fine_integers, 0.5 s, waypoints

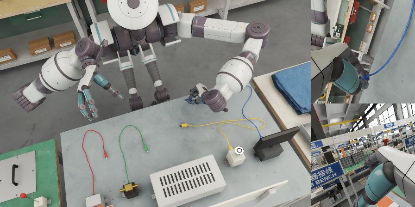R 689 -239 483, 78 37 -50, 58 -73 37, 119, tips 21 -14 152, 30 130 154, 6 130 155. L 517 175 64, -28 -49 -82, 91 -40 -7, 0, tips 21 -44 153, 25 -72 154, 9 -55 79. Camera 1209 -164 1214, -53 11 -84, 31 95 -8
68891,-23862,48266,-24566,-11597,-15706,11900,2129,-1357,15191,2994,12959,15360,574,13026,15452,51721,17489,6429,23028,15369,-7726,0,2098,-4362,15264,2457,-7179,15427,887,-5532,7907

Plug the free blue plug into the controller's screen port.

68898,-23952,48317,-24563,-11590,-15720,11900,2125,-1353,15192,2996,12954,15362,572,13023,15453,58466,5837,10429,18755,17163,-3566,0,2713,-7497,13953,3015,-4186,14052,888,-5533,7896
